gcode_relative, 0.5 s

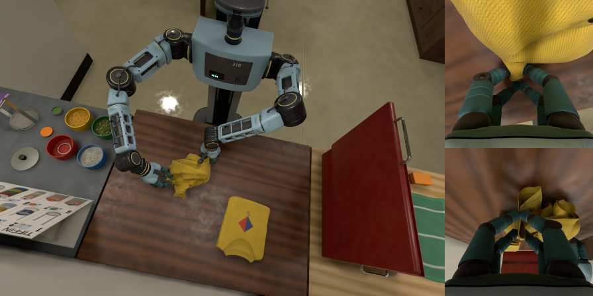R 591 -160 847, 1 50 -87, -100 0 -1, 0, tips 19 -4 130, 19 9 133, -19 8 133, -19 -8 133. L 426 1 811, 0 1 -100, -40 -92 -1, 1, tips 19 6 132, 19 -11 132, -19 -3 132, -19 6 132. Base. Camera 778 30 1783, -39 2 -92, -19 98 10

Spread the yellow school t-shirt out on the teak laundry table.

T1 G91 G1 X-15.8 Y-15.3 Z50.4 A0.0 B1.1 C-1.2 S0.0
T2 G91 G1 X5.7 Y27.3 Z49.1 A-2.3 B-1.3 C-9.5 S0.0
